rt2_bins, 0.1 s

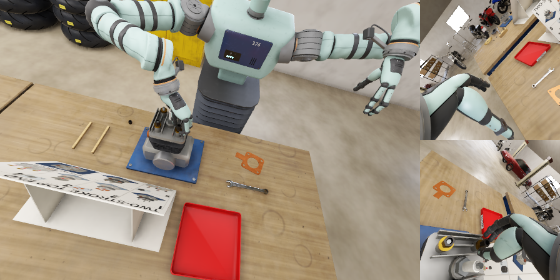R 515 -161 230, -3 -4 -100, 60 80 -5, 22, tips 12 22 105, 20 56 105, 5 57 106. L 392 329 397, 0 0 -100, -100 0 0, 81, tips 13 10 103, 18 -89 104, 3 -90 105. Base. Camera 868 -106 665, -60 8 -79, -14 97 20

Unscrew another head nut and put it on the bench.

0 128 128 128 129 128 144 219 128 129 128 128 127 128 128 127 128 128 128 128 128 128 128 0 128 128 128 128 128 128 128 128 128 128 128 128
